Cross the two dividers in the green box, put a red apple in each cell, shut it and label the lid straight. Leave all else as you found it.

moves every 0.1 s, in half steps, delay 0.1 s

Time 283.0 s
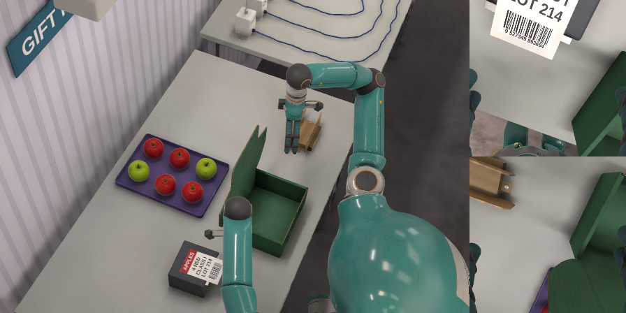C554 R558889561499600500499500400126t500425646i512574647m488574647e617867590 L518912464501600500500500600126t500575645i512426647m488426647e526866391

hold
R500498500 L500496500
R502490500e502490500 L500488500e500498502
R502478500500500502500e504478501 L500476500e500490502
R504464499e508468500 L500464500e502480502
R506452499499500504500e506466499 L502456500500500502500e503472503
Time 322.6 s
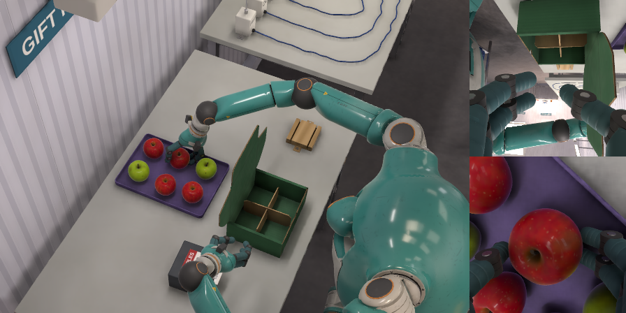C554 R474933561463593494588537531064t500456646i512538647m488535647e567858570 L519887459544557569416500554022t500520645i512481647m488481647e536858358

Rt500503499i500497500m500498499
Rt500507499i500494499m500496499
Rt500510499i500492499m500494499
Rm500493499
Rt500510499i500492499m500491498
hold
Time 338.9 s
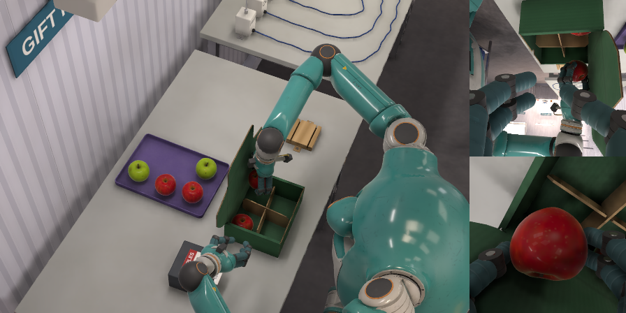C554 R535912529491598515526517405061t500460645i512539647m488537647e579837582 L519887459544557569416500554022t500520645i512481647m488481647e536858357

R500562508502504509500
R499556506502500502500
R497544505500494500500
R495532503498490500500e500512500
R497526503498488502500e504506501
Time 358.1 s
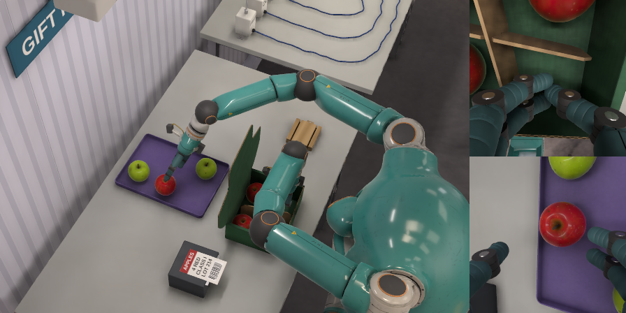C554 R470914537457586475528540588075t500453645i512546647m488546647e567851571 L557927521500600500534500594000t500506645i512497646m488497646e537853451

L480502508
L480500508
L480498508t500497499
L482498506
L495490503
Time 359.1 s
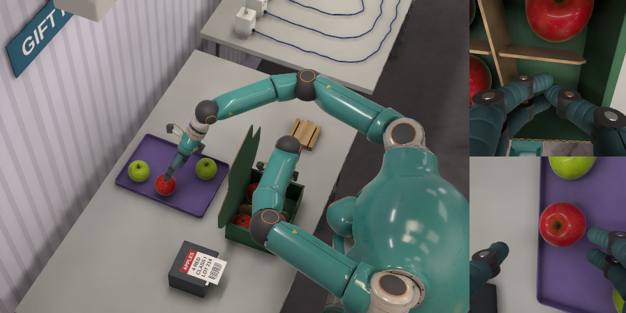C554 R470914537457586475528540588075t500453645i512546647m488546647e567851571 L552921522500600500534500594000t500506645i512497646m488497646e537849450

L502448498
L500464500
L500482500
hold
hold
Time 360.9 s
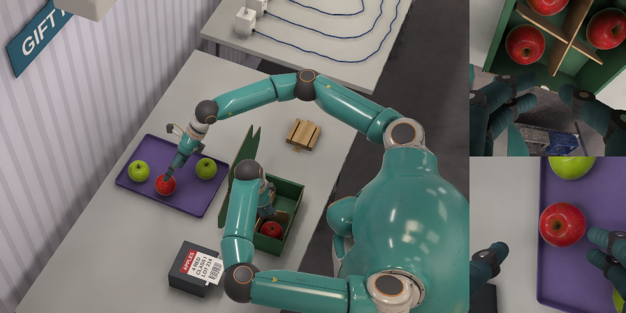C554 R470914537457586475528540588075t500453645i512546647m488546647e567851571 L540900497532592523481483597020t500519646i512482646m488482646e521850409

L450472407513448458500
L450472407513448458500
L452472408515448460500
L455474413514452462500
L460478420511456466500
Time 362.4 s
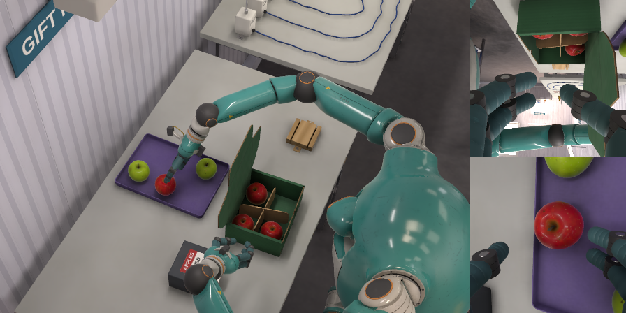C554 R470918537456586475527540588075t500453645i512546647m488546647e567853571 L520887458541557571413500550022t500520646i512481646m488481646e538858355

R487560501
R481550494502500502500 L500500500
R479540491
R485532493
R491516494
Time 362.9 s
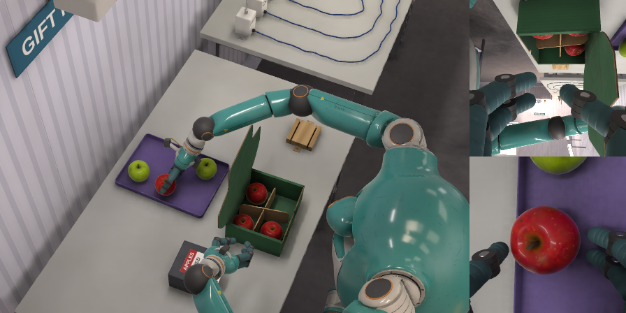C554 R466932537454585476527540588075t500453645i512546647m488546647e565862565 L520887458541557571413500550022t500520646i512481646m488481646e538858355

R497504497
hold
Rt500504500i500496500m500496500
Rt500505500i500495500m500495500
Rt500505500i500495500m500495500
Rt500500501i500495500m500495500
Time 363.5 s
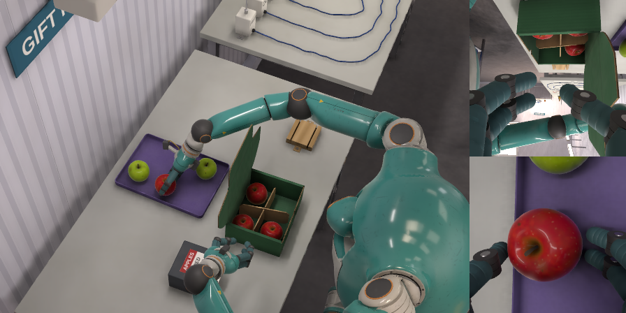C554 R466933536454585476527539588070t500456645i512543647m488543646e564863563 L520888458541557571413500550022t500520646i512481646m488481646e538858355

Rt500499500i500495500m500495500
Ri500495500m500495500
Ri500495500m500495500
Ri500501500m500495500
Ri500501500m500495500
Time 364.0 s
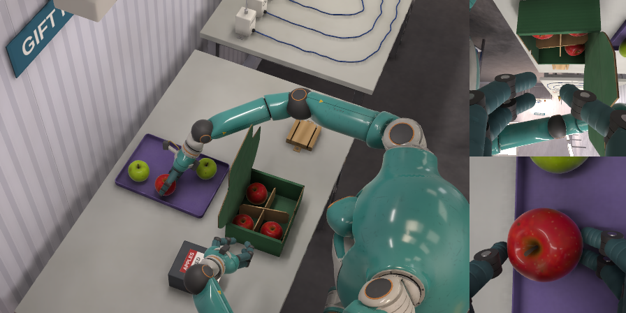C554 R466934536453585476527540588065t500455646i512538647m488536646e564863564 L520888458541557571413500550022t500520646i512481646m488481646e538858355

Rm500495500
Rt500504500i500497500m500499500
Rt500508499i500494499m500497499
R500500500t500511499i500492499m500495499
Rt500509499m500493499
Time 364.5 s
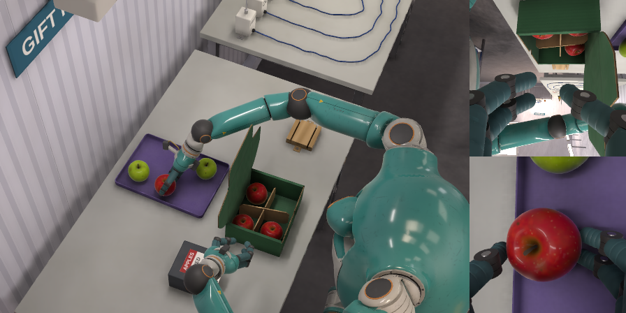C554 R466933536453585476527540588062t500457645i512537647m488534646e564863564 L520887458541557571413500550022t500520646i512481646m488481646e538858355

Rt500510499i500492499m500492499
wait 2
R500482500i500492499
R500458500
R501426504
R510408510500498498500
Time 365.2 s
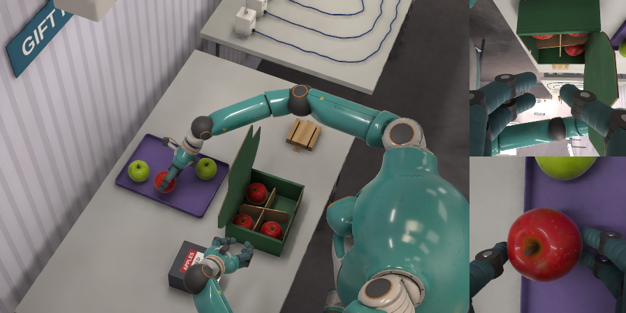C554 R465927536453585476527540588061t500457645i512537647m488534646e564861565 L520887458541557571413500550022t500520646i512481646m488481646e538858355

R529400529503496495500
R548410551506492491500e535436546
R568436574507488487500
R579464589509486486500
R584482594509486486500
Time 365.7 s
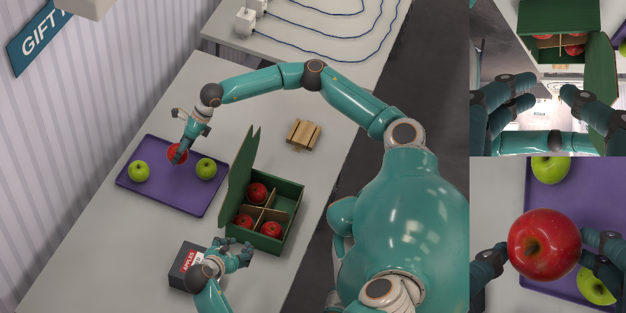C554 R477906549461589477523533591061t500457645i512537647m488534646e572846576 L520887458541557571413500550022t500520646i512481646m488481646e538858355

R584486594509486486500
R584488594512486484500
R587488592512484484500
R593488583512484484500
R599488571512484484500
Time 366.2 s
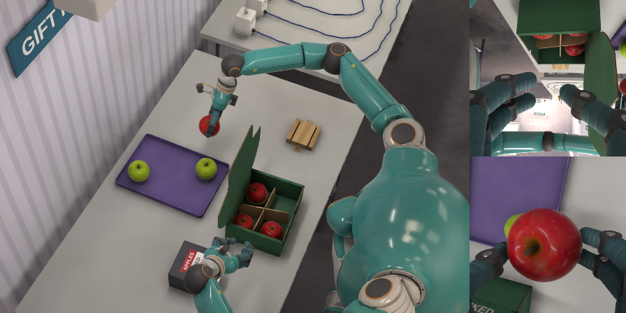C554 R501902575476596483514521597061t500457645i512537647m488534646e588840588 L520888458541557571413500550022t500520646i512481646m488481646e538858355

R611490544512484484500
R620494514512484482500e578466525
R622498483512486482500e578464519
R619498462512486484500e575466512
R617498452512484484500
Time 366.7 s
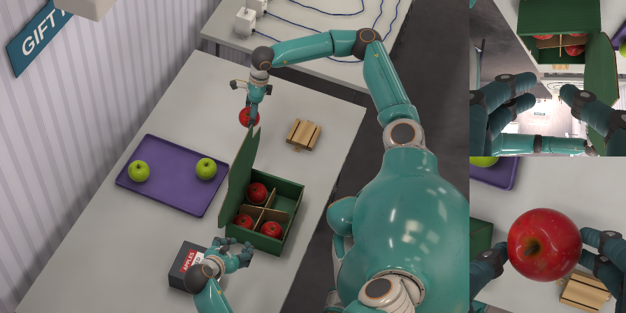C554 R532901581492599492502508600061t500457645i512537647m488534646e608832595 L520888458541557571413500550022t500520646i512481646m488481646e538858355

R612500444510484484500
R596506423510484482500
R574506401512484482500
R539508384512484482500
R513508374512486482500
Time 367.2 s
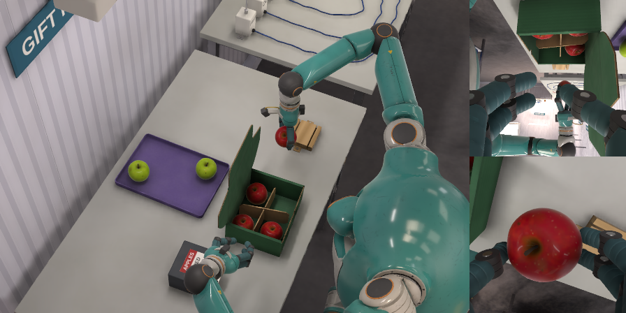C554 R558901561507600504487497599061t500457645i512537647m488534646e619828597 L520888458541557571413500550022t500520646i512481646m488481646e538858355

R497510371512486484500e366522467
R491510371509486486500e358520449
R487514381509486486500e362524436
R483518396509488488500e381526427
R485520425506492491500e415522439
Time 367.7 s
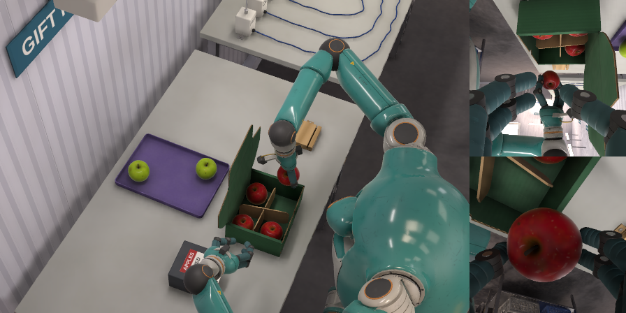C554 R557905528519597516473489596061t500457645i512537647m488534646e585834586 L520887458541557571413500550022t500520646i512481646m488481646e538858355

R488518452503494495500
R492512478
hold
hold
hold
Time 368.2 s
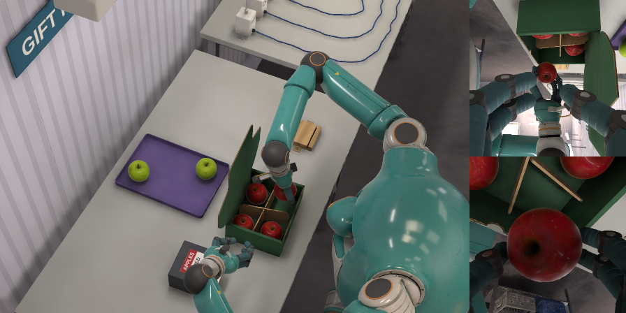C554 R555908519522596519469488594061t500457645i512537647m488534646e572838576 L520887458541557571413500550022t500520646i512481646m488481646e538858355

R502514502498500498500
R503530505
R506548511499498496500
R505558513497498493500
R506560510497498495500
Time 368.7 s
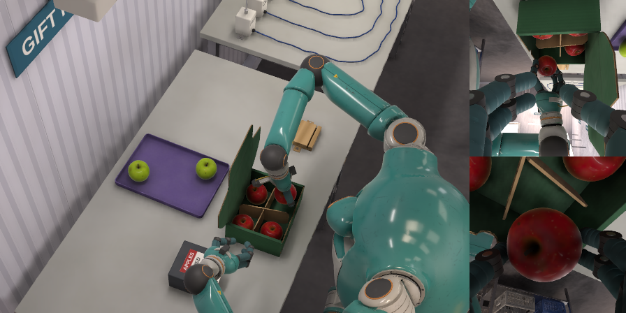C554 R556915521525595518468490594061t500457645i512537647m488534646e572842576 L520888458541557571413500550022t500520646i512481646m488481646e538858355

R505556505
R506544501502498502500
R504534499503498505500
R506528499503496505500
R508524502503496507500t500507500i500494499m500494499
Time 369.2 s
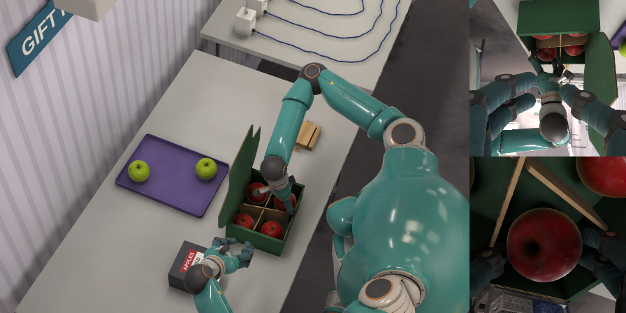C554 R557928521524595519467489594061t500457645i512537647m488533646e572850576 L520887458541557571413500550022t500520646i512481646m488481646e538858355

R506512501t500502500i500498500m500498500
Rt500499500i500501500m500501500
Rt500498500i500502500m500502500
hold
hold
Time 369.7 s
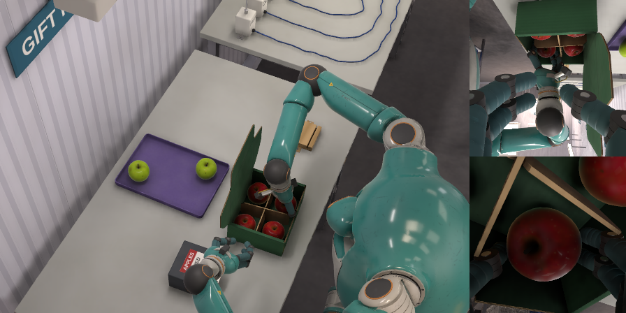C554 R558930522521596520466488593064t500455645i512538647m488534647e572851576 L520888458541557571413500550022t500520646i512481646m488481646e538858355

Rm500502500
hold
R500500500m500503500
R500498500 L500500502500498500500t500499500
R500482498 L492504509504492499500t500496499i500502500m500503500
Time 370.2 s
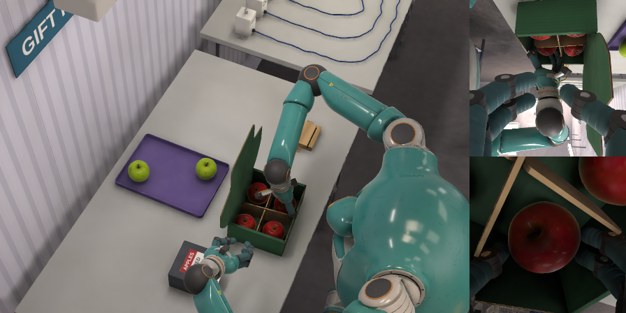C554 R558930522521596520466488593064t500455645i512538647m488534646e572851576 L520888458541557571413500550022t500520646i512481646m488481646e538858355

R498460498m500503500e498470500 L484508517509482498500t500499500i500499500m500499500
R495430497m500503500 L471510531515470495500i500500501m500501500
R497406497500502500500t500504500i500496500m500497500 L461514541522460494500
R509396508493516492500t500512500i500488500m500488500 L457518546524454493500
R522394523483532484500t500512500i500488500 L460516545524454493500i500501500
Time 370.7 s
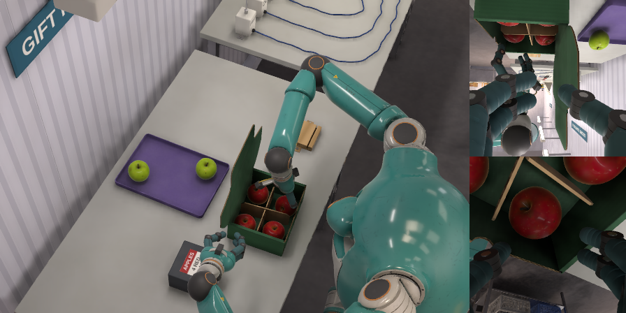C554 R558913521522596520467488594063t500457645i512537647m488536646e573842577 L512890466523546586404498526020t500519646i512481647m488482646e540863354

R533410538474548478500t500512500i500488500m500488500 L470512536519464496500
R539428547471558475500t500512500i500489500m500494500 L480508524513476497500
R538438551469560473500t500512500i500495500m500495500 L489504512
R531438554467560472500t500510500i500495500m500496500 L497502503502496500500
R520440558467562472500t500502499i500497499m500496499
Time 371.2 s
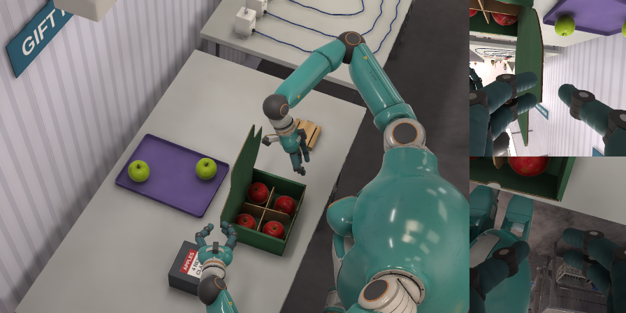C554 R567891532542589480515515598029t500476645i512522647m488522647e596832591 L506892473503534594400500503020t500519646i512482647m488482646e541869354

R510442559467562472500t500503500i500497500m500498500 L500500500
R495444562469560473500m500499500
R484446564469558473500t500506499i500496499m500497499
R474452562467560472500t500501500i500499500m500499500
R465458556469560473500i500501500e526496502
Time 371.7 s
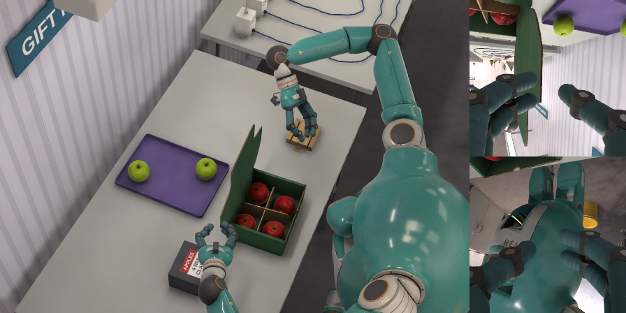C554 R566875548536564432570529565020t500481645i512518646m488518646e618829597 L506892473502534594400500502020t500519646i512482647m488482646e541869354

R455468546469560475500m500501501e514498501
R447478536469560475500
R438492521469560473500
R430498510469560475500
R424510500469558475500
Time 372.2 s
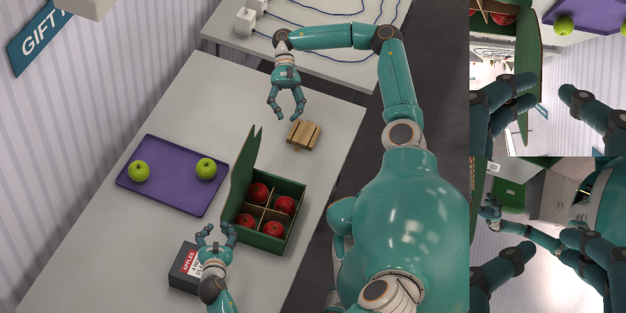C554 R551868557501535406598519508022t500480645i512519646m488519647e623830597 L506892473502534594400500502020t500519646i512482647m488482646e541869354

R426516494471554475500
R442514494478544481500
R460508495486530489500
R480502498493516494500
hold
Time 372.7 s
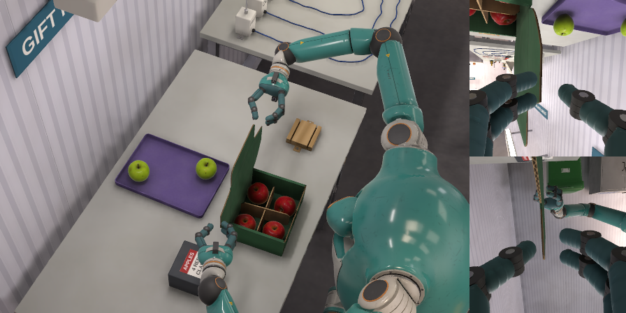C554 R535870556468518407595499468022t500480645i512519646m488519647e623833598 L506892473502534594400500502020t500519646i512482647m488482646e541869354

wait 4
R500500498
hold
R500500498
hold
hold
hold
R498500498 L498500498 B499499500
R493500494 L495500493 B498498499
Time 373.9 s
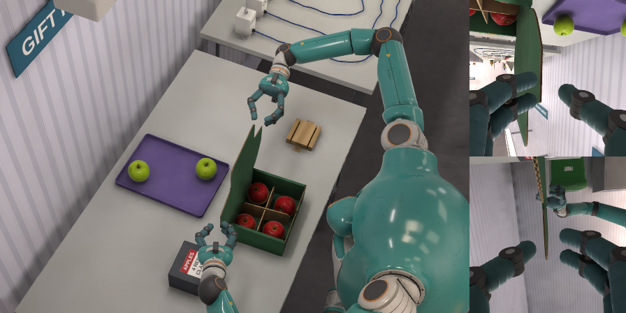C554 R535870555467518407594499467022t500480645i512519646m488519647e623833598 L506892473502534594400500502020t500519646i512482647m488482646e541869354

R490500492500498500500 L492500490 B498497497
R486500489 L491500486500498500500 B497495496
R481500484500498500500 L487502483 B495493496
R479500481 L484500478500498500500 B494492495
R478500479500498500500 L483500476500496500500 B493491494
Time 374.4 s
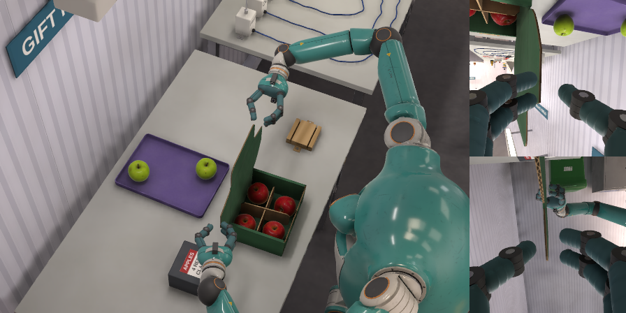C554 R535870555468518407594499467022t500480645i512519646m488519647e624834600 L506893473502534594400500503020t500519646i512482647m488482646e544870355

R473500476500498500500 L482500471 B493490493
R469500475500496500500 L480500471500498500500 B492489493
R467500472 L476500468500496500500 B491489492
R466500470500496500500 L477500466 B491488492
R466498468e460506494 L477500464500496500500 B491487491
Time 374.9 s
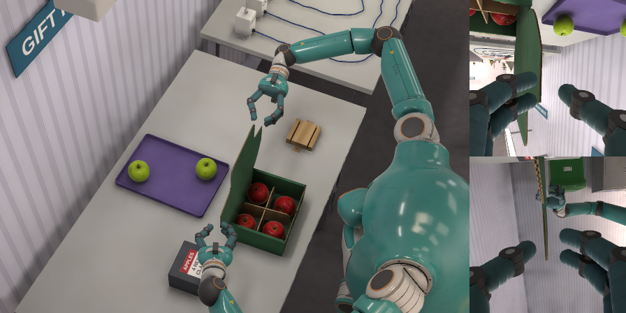C554 R535871555468518407594498467022t500480645i512519646m488519647e625837604 L506893473502534594400500502020t500519646i512482647m488482646e549870358

R462500467500498500500e461502492 L473500465500496500500 B491487491
R464502470500496500500 L473500465500496500500 B490487491
R464502468500496500500 L475500464500496500500 B490487491
R466500468 L477500464 B491487491
R466498470500498500500 L477500466500496500500 B491488492
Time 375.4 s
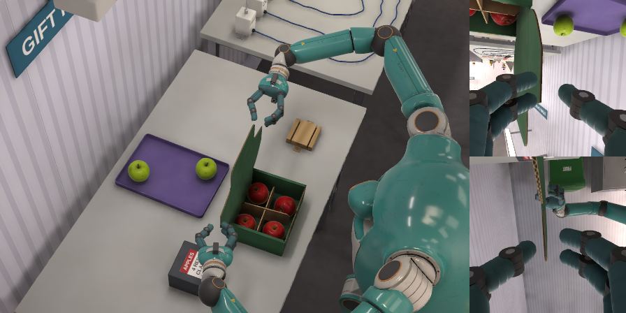C554 R535871555468518407595499467022t500480645i512519646m488519647e626839607 L506892473502534594400500502020t500519646i512482647m488482646e555869363

R467500472500496500500 L474502468 B491488492
R469500471 L478500469500498500500 B492489492
R473498476500498500500 L482500471500498500500 B493490493
R474500478500498500500 L483502476500496500500 B493491494
R476502480 L484500478 B494492495
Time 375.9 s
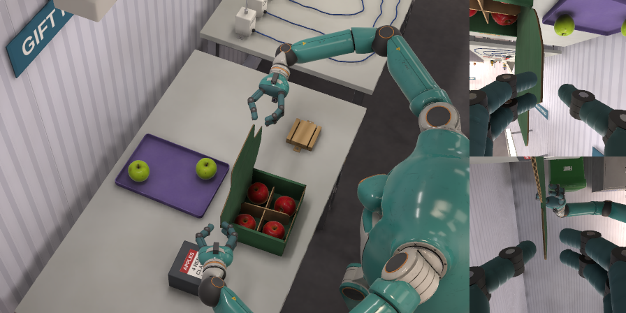C554 R535870555468517407594498467022t500480645i512519646m488519647e627842609 L506893473502534594400500502020t500519646i512482647m488482646e560869368

R481500484500498500500 L486498481500498500500 B495493495
R485500486 L487500485 B496495496
R488500489 L492502490 B497496497
R493500494 L495500493
R497500497 B499499499
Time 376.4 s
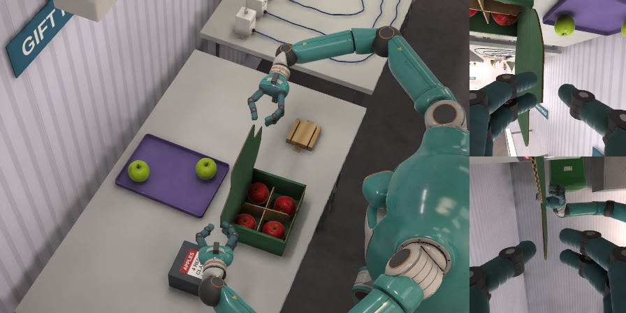C554 R535870555468517407594499467022t500480645i512519646m488519647e627843610 L506893473503534594400500503020t500519646i512482647m488482646e562869371

hold
hold
hold
R493500486
R484500470
R477500454
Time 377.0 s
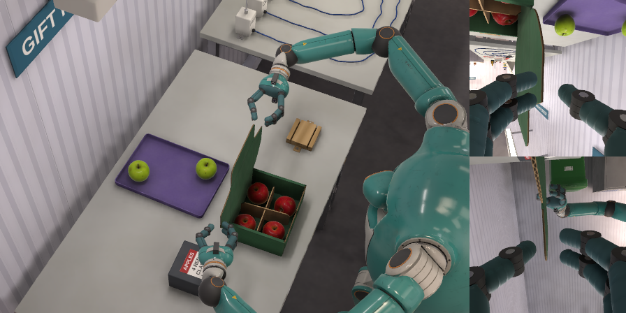C554 R535870554467517407594498467022t500480645i512519646m488519647e627843610 L506892473503534594400500503020t500519646i512482647m488482646e562869371

R477502446498500498500
R480502449
R486500462
R492498480
hold
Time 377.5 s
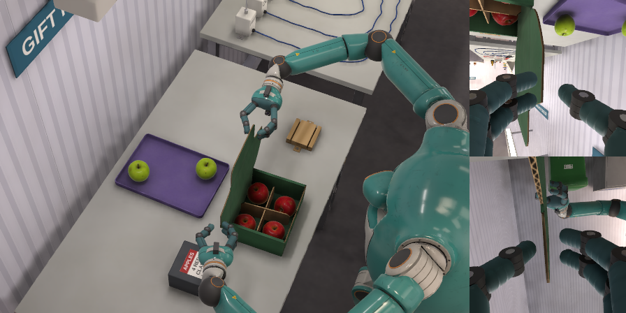C554 R530871542468517407594497467022t500480645i512519646m488519647e621844607 L506892473503534594400500503020t500519646i512482647m488482646e562869371

hold
Rt500504500i500496500m500496500
Rm500495500
Rt500504500i500495500m500495500
Rt500504500i500495500m500495500
Rt500504500i500495500m500495500
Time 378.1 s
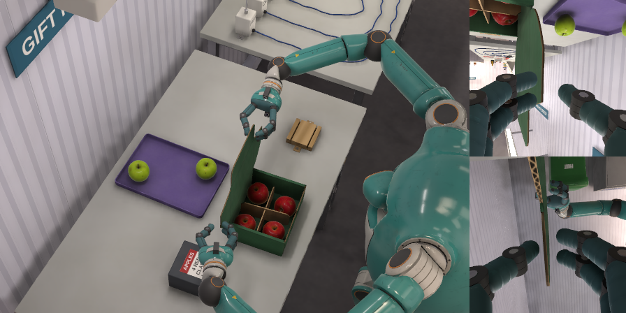C554 R529870541468517407594497467015t500484645i512516646m488515647e621844607 L506892473503534594400500503020t500519646i512482647m488482646e562869371

Rt500504500i500495500m500495500
Rt500504500i500495500m500494500
Rt500504500i500495500m500494500
Rt500504500i500495500m500494500
Rt500502500i500495500m500499499
